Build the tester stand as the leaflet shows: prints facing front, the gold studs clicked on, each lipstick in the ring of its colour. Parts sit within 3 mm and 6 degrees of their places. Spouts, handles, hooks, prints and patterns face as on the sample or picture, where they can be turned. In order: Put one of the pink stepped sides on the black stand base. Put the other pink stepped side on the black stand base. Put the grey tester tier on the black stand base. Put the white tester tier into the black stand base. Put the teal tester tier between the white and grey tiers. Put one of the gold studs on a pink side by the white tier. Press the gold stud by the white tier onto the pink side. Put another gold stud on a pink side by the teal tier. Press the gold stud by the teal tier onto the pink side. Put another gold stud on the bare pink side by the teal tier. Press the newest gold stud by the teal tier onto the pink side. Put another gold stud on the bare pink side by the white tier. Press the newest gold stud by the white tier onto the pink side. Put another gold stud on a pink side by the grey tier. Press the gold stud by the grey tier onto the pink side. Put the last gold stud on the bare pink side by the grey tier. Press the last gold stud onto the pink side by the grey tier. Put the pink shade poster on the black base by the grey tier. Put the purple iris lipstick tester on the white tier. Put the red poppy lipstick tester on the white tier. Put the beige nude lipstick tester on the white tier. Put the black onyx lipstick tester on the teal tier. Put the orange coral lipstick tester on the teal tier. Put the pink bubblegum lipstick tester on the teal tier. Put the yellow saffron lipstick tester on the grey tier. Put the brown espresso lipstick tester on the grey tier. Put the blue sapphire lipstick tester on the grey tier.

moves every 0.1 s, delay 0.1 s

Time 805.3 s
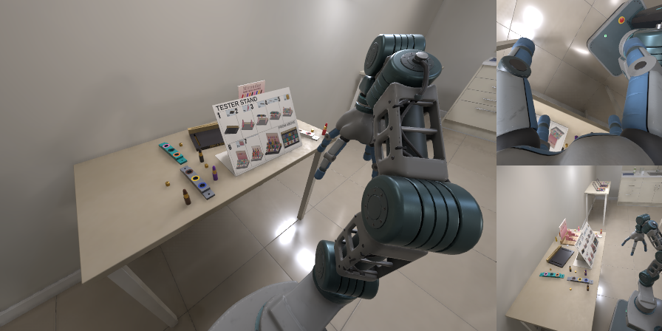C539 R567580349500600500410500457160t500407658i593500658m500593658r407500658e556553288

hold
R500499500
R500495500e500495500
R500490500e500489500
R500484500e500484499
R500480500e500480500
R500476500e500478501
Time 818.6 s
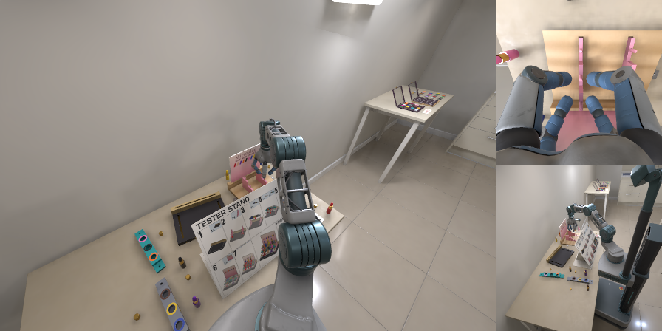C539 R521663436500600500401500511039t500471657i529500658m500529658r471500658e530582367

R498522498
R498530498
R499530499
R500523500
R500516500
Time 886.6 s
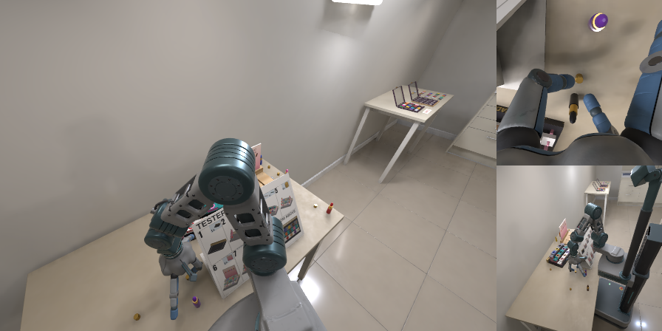C539 R443677315500600500400500495027t500477658i624500638m500523657r376500638e489556313

R499505500
hold
R500500500
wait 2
R500509500
R499517500
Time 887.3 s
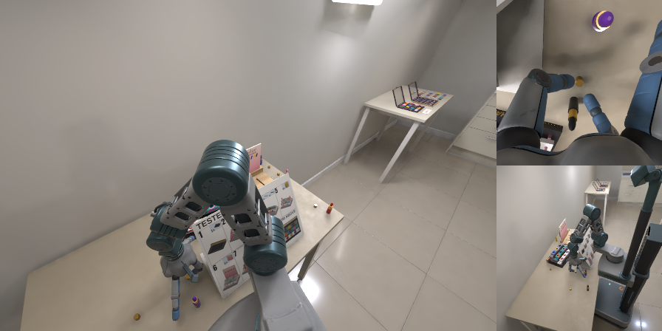C539 R443679315500600500400500495027t500477658i624500638m500523657r376500638e487557313

R499518500
R500513500
hold
hold
R500500500
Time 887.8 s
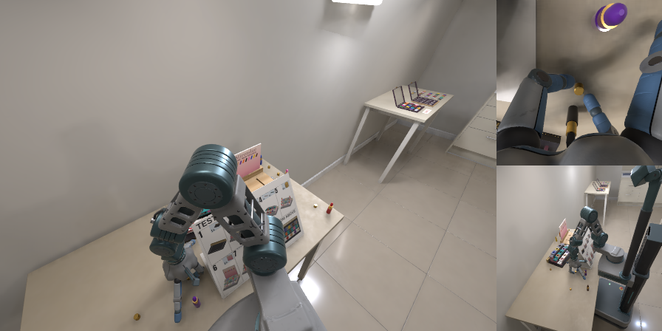C539 R443685315500600500400500495027t500477658i624500638m500523657r376500638e482559313

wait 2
Rt500510500m500489500
Rt500504499i499500501m500495498
Rt500504500i500500499m500496500
Rt500503500i500500499m500497500
Rt500506498i499500501m500493497r500500501
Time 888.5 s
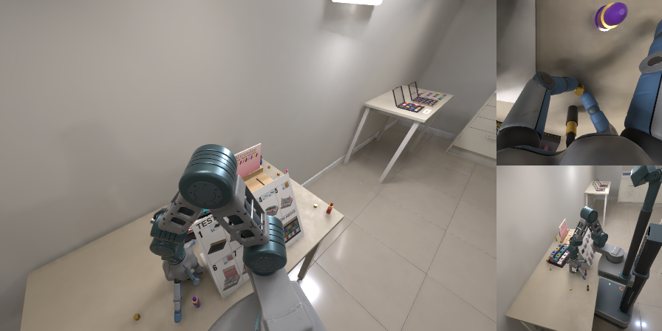C539 R443685315500600500400500495016t500482657i623500639m500517657r376500638e482559313

Rt500510495i497500503m500486493r503500503
Rt500511493i495500505m500482490r507500506
Rt500510494i493500506m500483491
Ri493500505r507500505
Rt500509496i493500505r507500505
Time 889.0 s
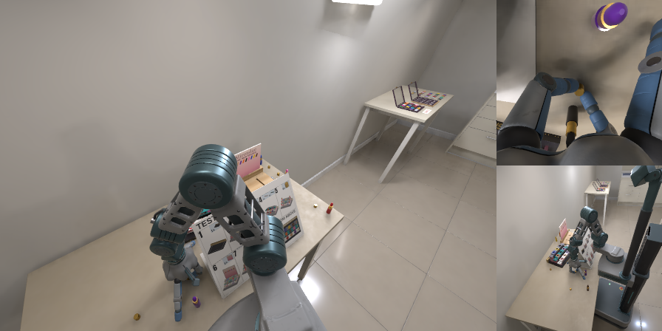C539 R443685315500600500400500495010t500486656i618500643m500515656r382500643e482559313

Ri493500505r507500505
Ri493500505r507500505
Rt500510495i493500505r507500505
R500498500500499500500i493500505r507500504
R500488500500498500500i493500504r507500504
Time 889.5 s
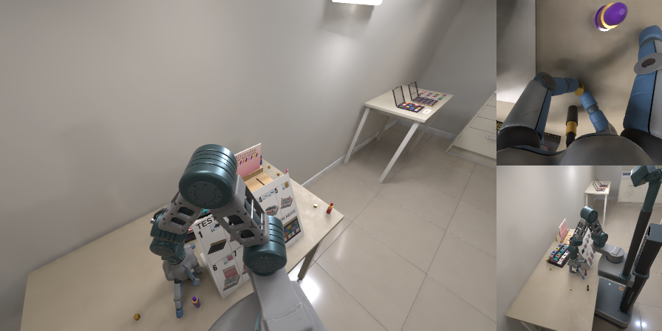C539 R443685315500600500400500495010t500485657i608500650m500515656r391500650e482559313

R499476501500496500500i494500503r508500504
R495464503500492500500
R488458507500489500500i496500502r506500503
R476462514500487500500i495500502
R466469520500486500500
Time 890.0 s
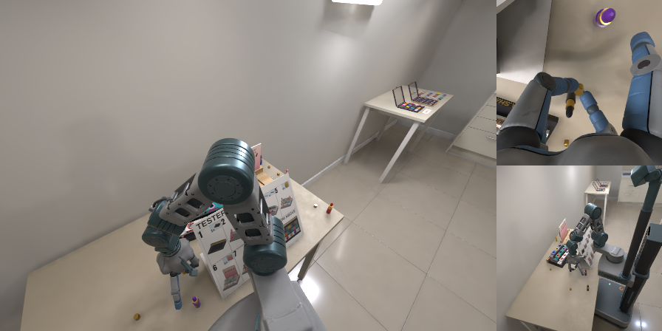C539 R440670317500600500402500482010t500485657i601500654m500515656r401500654e492555314

R461474525500485499500
R461476528500484500500
R469483534500483500500
R479491541501483500500
R492501546501483500500
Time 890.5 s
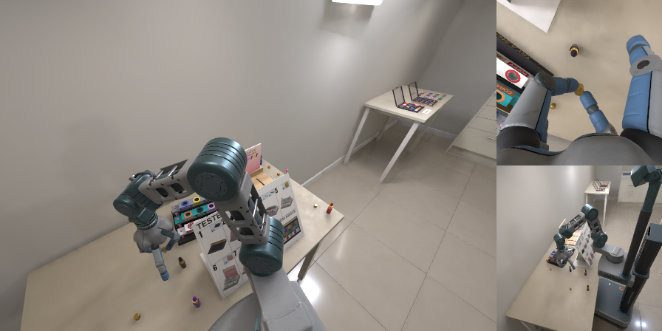C539 R423658330500600499409500458010t500485656i597500656m500515656r402500655e485557317

R503508549500484501500
R509513549500485501500
R511514545501487501500
R508516531501491500500
R504517517501495500500
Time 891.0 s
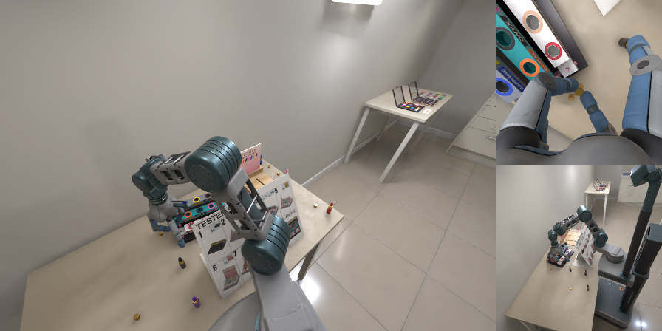C539 R424663356500600500426500433010t500485656i597500656m500515656r402500655e481563329

R501515506
R500510501
hold
R500502500
hold
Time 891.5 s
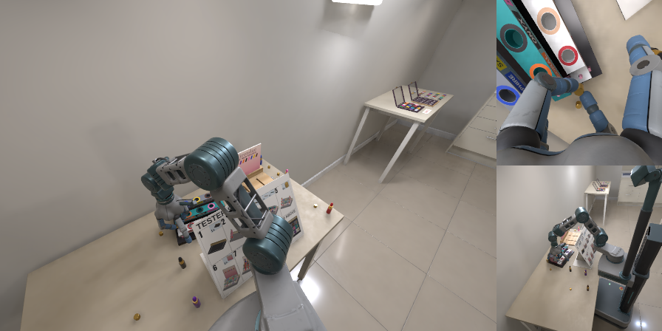C539 R425668359500600500428500431010t500485656i597500656m500515656r402500655e479565331

hold
hold
R503505498
R504510497
R505512498
R503510499
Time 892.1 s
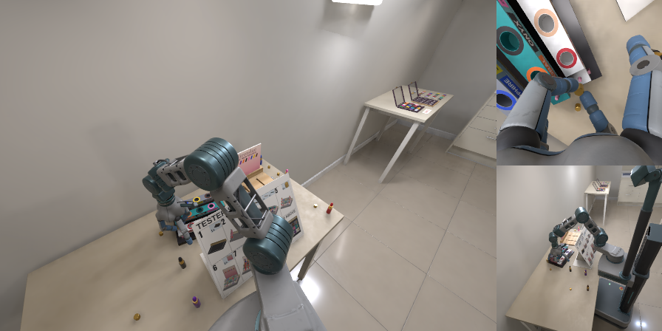C539 R426671358500600500428500431010t500485656i597500656m500515656r402500655e479565331

R502508499
R500506499
R500503500
hold
hold
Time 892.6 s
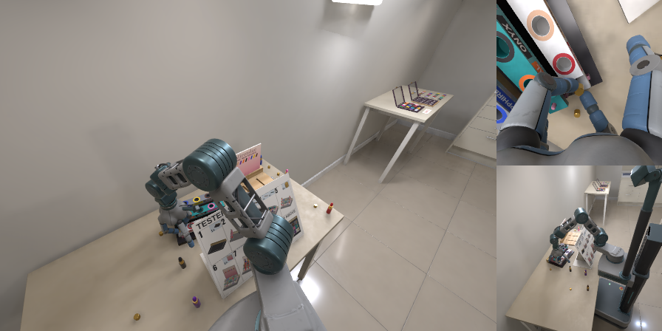C539 R426674358500600500428500431010t500485656i597500656m500515656r402500655e478566331

Rt500505498m500492496
R500499500t500501500m500501500
Rt500498500m500502500
R500498500t500496500m500504500
R500495500t500495500m500503500
R500492500t500496500i502500499m500503500r498500499
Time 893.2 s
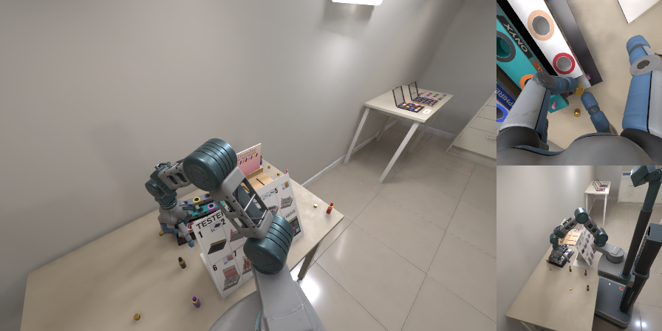C539 R426673358500600500428500431018t500482657i597500656m500518657r402500655e479566331

R500493500t500497500i512500493m500503500r488500494
Ri518500490r482500489
Rt500498501i516500490m500502501r485500491
Ri517500489r486500490
Rr489500492
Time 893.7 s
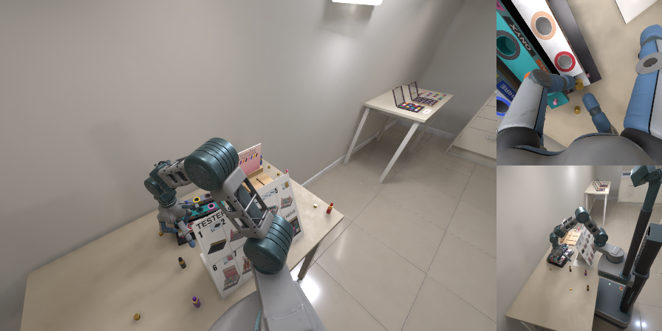C539 R426672358500600500428500431025t500478658i615500645m500522657r385500645e479565331

Rt500505500i509500493m500495500r491500493
hold
R501501500t500506500m500494500
Rt500505500m500495500r499500499
R500500500t500505500i501500499m500495500
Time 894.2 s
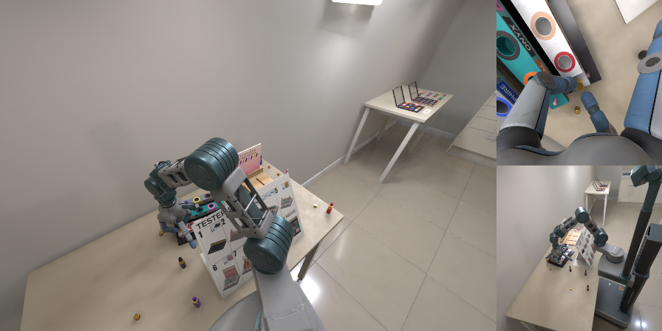C539 R426672358500600500428500431013t500484658i623500639m500516658r376500639e479565331

Rt500506500m500495500
Rt500506500m500495500
Rt500506500m500495500
Rt500505500m500494500
Rt500502499m500498499
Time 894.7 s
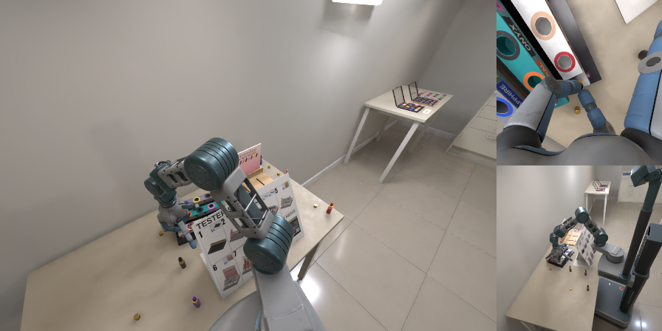C539 R426672358500600500428500431000t500492658i624500638m500510658r376500638e479565331

Rt500505497i499500501m500492496r501500501
R500501500t500506497i495500505m500492496r505500504
Rt500505498i494500505m500494497r506500505
hold
R500501500i497500503r507500505
Rt500503498i495500504m500495497r507500505
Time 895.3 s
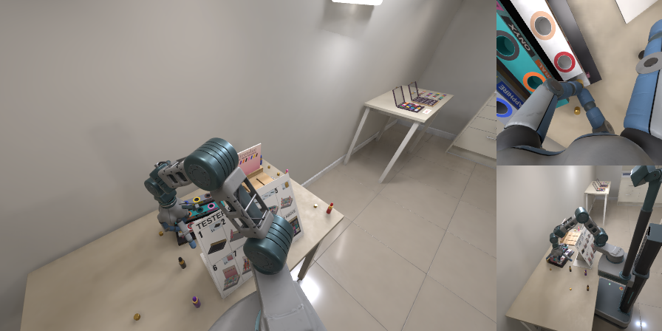C539 R426672358500600500428500431000t500494658i618500643m500509658r382500643e479565331

R500502500
R500503500i498500502
R501506500
R500509500t500505497m500492496
R501511499t500506497i502500498m500491495
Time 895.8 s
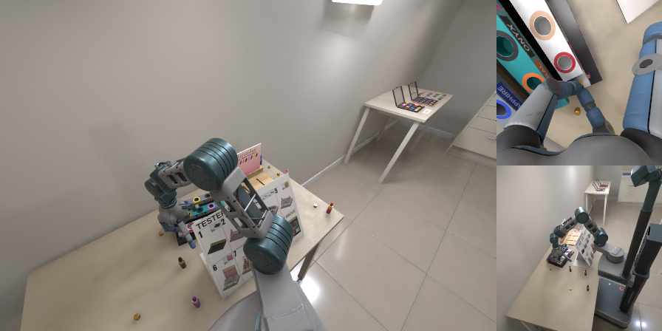C539 R426673358500600501428500431000t500493657i615500646m500509657r388500647e478566331

R501514499t500507497i501500499m500489495r502500501
R501516499t500509496m500488494r503500502
R501516499i499500501m500486493r504500503
Rt500510495i496500503m500485492r504500503
Rt500511495i494500504m500484492r505500503
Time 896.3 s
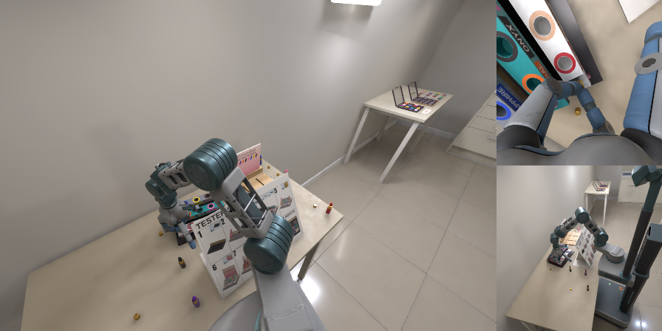C539 R426673358499600501427500431000t500493657i616500645m500509657r391500649e478566332

Rt500512494i496500503m500483491r506500503
Ri495500503m500481490r505500503
Rt500513493i494500504m500480489r505500503
R501515499i495500503m500481489r504500502
R500505499t500506496i502500499m500488493r497500498
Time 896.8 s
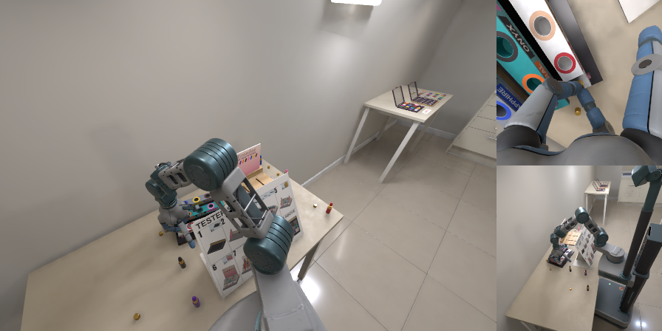C539 R426673358499600501427500431000t500493657i608500651m500509657r398500654e478566332

R500494498499500499500t500493499i511500492m500503498r485500491
R498481492499504500500t500485500i512500491m500513500
R496471482500508500500t500484501i509500493m500515501r486500490
R493482467500512500500t500489501i509500492r490500492
R489498455500513500500
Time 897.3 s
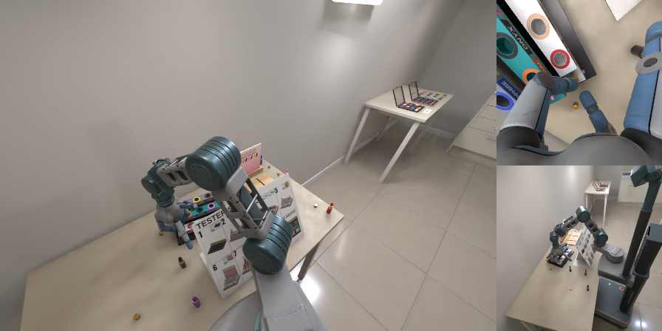C539 R425666354500600500424500435016t500481657i618500644m500517657r385500646e481563328

R487506448500514500500r494500495
R487506447499514499500
R487506447499514500500
R488507448500514500500
R488507448500514500500
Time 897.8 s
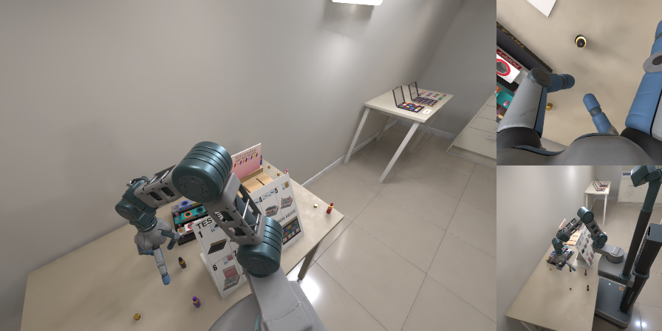C539 R419668326500600500409500459027t500477657i624500638m500523657r377500639e476560315

R488507447499514500500
R487507447499513500500e486504480
R488507448500513500500
R488506450500514500500
R488507452499513500500
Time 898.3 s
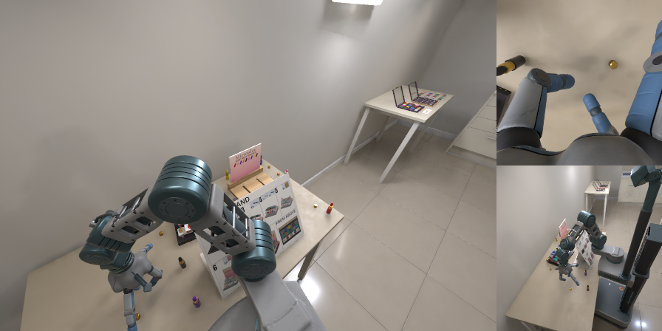C539 R412671299500600501402500482027t500477657i624500638m500523658r376500639e468561303

R492511466499509500500
R496514482500505501500
R498513493500503501500
R499510498
R500506500
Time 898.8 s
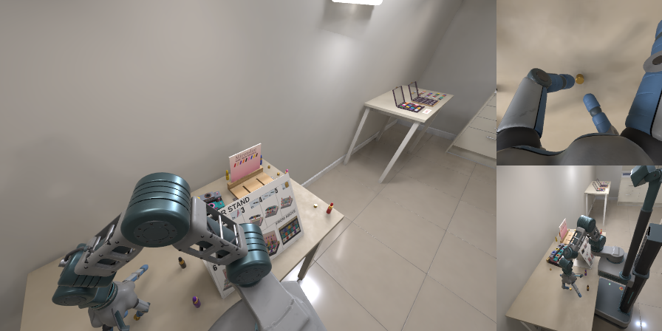C539 R409677286500600500400500495027t500477657i624500638m500523658r376500639e462564297

hold
hold
hold
R500509500
R501517500
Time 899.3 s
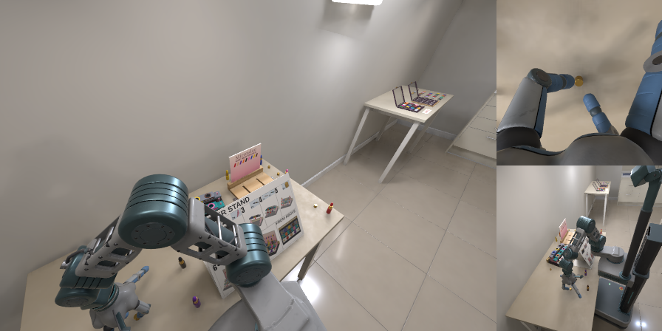C539 R409679286499600500400499495027t500477657i624500638m500523658r376500639e461565297

R501518500
R500512500
R501507500
hold
hold
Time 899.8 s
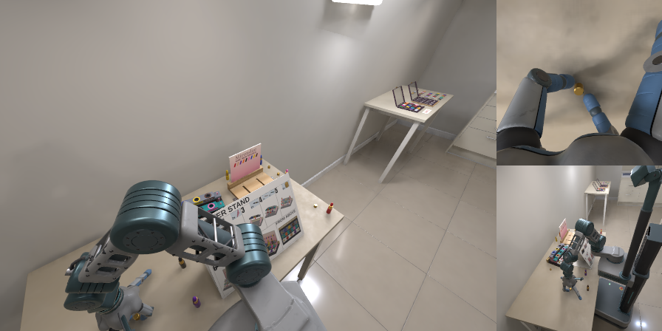C539 R409685286500600500400500495027t500477657i624500638m500523658r376500639e458567296

hold
Rt500511500m500490500
Rt500503499i499500501m500495498
Rt500503500i501500500m500496500
Rt500503500m500497500
Rt500506498i498500502m500493497r501500501
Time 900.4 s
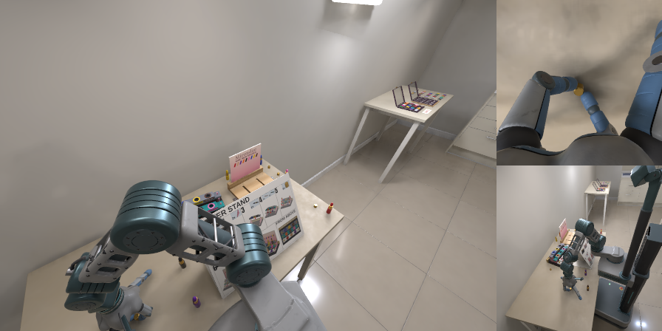C539 R410685286500600500400500495017t500482657i624500638m500517657r376500639e458567296

Rt500510495i494500505m500486493r504500504
Rt500501499i499500500m500497498r500500499
Rt500505498i497500502m500491496r501500501
Rt500509496i494500505m500485492r503500503
Rt500511494i494500505m500483491r507500506
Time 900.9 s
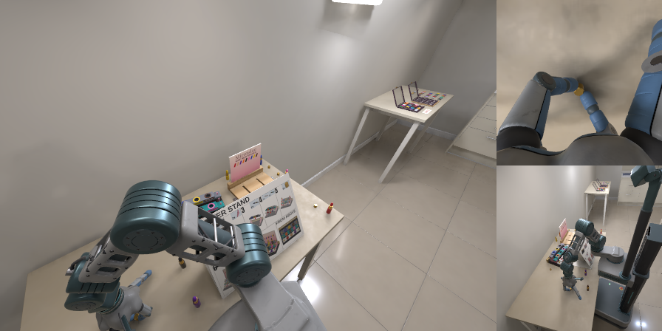C539 R410685286500600500400500495011t500484657i621500640m500515656r378500640e458567296

Ri493500505r507500506
Ri493500505r508500506
Rt500510495i493500505r507500505
Ri493500505
Ri493500504r506500504
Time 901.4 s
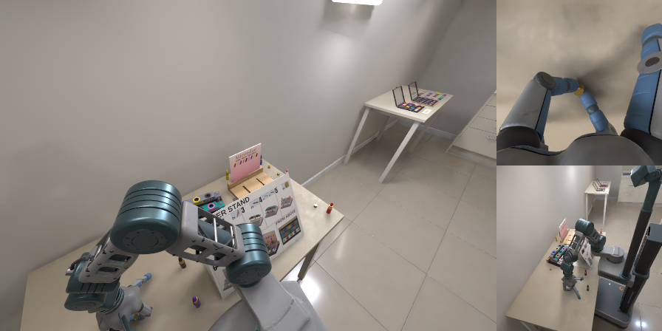C539 R410685286500600500400500495010t500485656i610500649m500515656r388500648e458567296

R500498501i493500504r506500504
R500488503i492500504
R501477509
R504474526i494500503
R506477542
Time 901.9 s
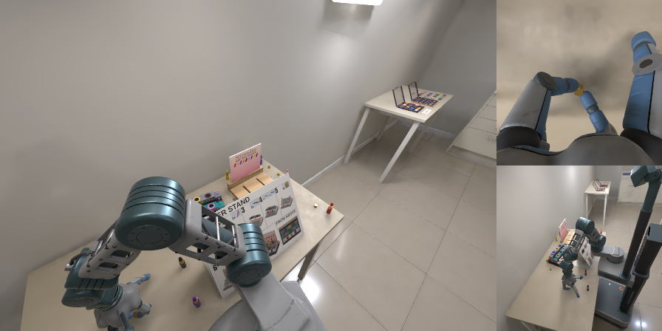C539 R410679289499600500400499495010t500485656i601500654m500515656r395500652e463563300

R507479552
R507479553
R508479553
R508479553
R507479552
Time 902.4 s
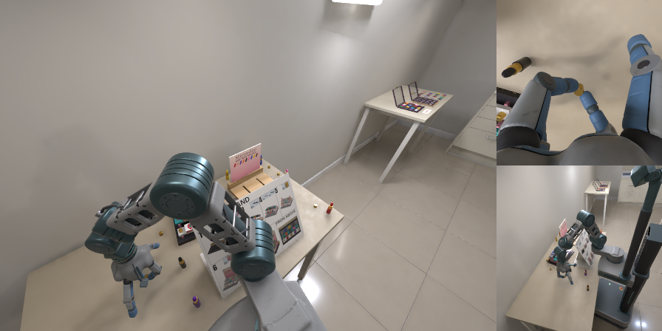C539 R414668315499600500400499495010t500485656i598500655m500515656r395500653e473560312

R507480552
R507480552
R507480553
R507484554
R507490555
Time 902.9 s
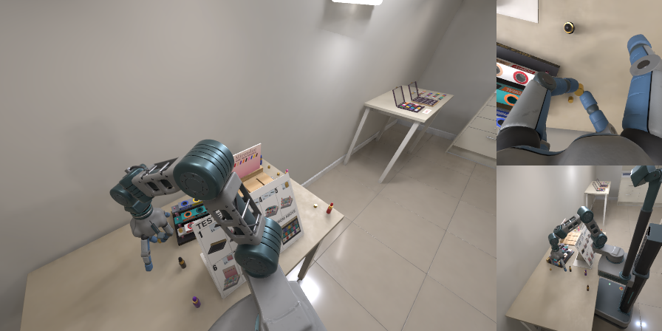C539 R417657343500600500400500495010t500485656i598500655m500515656r395500653e479560323

R508497555
R507502552500501500500
R506508539
R503513523
R501514510
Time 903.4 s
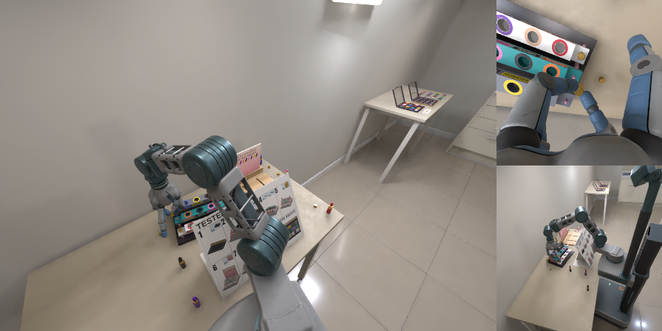C539 R421658367500600499400500496010t500485656i598500655m500515656r395500653e477565333

R500511503
R500506500
hold
hold
hold
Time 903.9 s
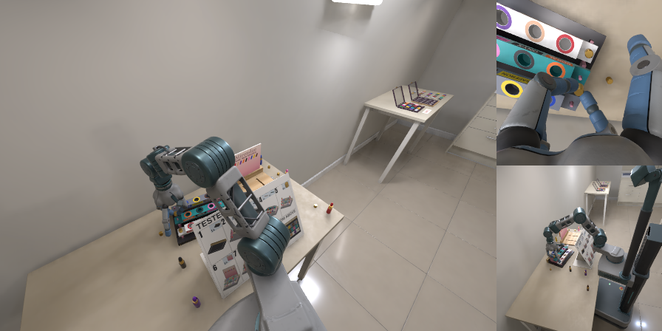C539 R421662369500600500400500496010t500485656i598500655m500515656r395500653e476566334

R501505498
R501510496
R501512496
R500510497
R501507498
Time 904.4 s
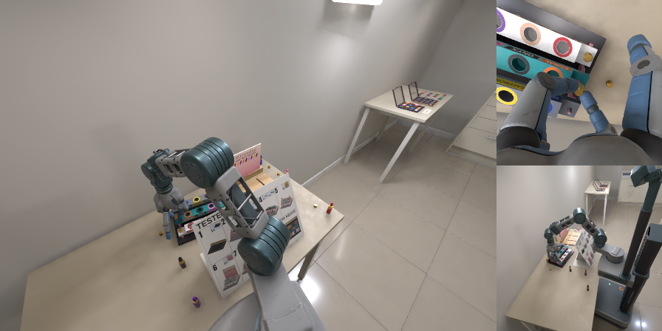C539 R421666367500600500400500496010t500485656i598500655m500515656r395500653e476567334

R501505499
R500503500
hold
hold
hold
